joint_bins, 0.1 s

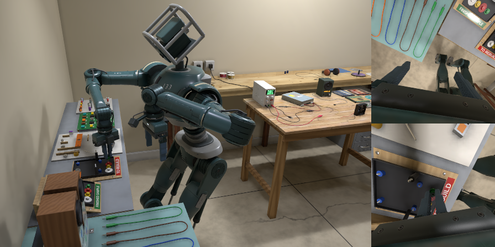R joints 93 28 -108 114 -94 74 -19, 373 -73 50, 0 0 -100, -97 -26 0, 11. L joints 125 79 -101 136 -68 101 -121, 283 289 232, 0 0 -100, 0 -100 0, 110. Torso joints 379. Base. Camera 647 1144 755, -45 -79 -41, -87 49 0

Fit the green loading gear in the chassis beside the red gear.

127 128 127 128 127 127 128 20 128 128 128 128 128 128 128 255 128 128 128 128
